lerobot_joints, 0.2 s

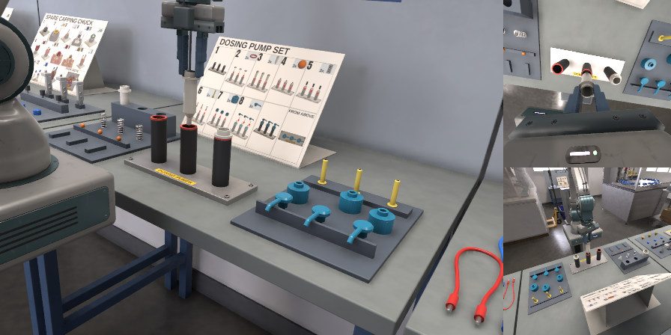R joints 19 4 11 125 -1 52 -22, 413 -53 221, 0 0 -100, 25 -97 0, 24. Torso joints 563. Base. Camera -199 -610 339, 78 51 -36, 57 -82 8
{"j1.pos": 18.9, "j2.pos": 3.5, "j3.pos": 10.6, "j4.pos": 125.0, "j5.pos": -0.7, "j6.pos": 51.6, "j7.pos": -22.1, "grip.pos": 22, "t1.pos": 562.9, "forward.pos": 0.0, "left.pos": 0.0, "turn_left.pos": 0.0}

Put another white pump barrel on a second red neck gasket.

{"j1.pos": 18.6, "j2.pos": 6.5, "j3.pos": 10.5, "j4.pos": 127.4, "j5.pos": -1.4, "j6.pos": 46.4, "j7.pos": -21.4, "grip.pos": 18, "t1.pos": 562.9, "forward.pos": 0.0, "left.pos": 0.0, "turn_left.pos": 0.0}
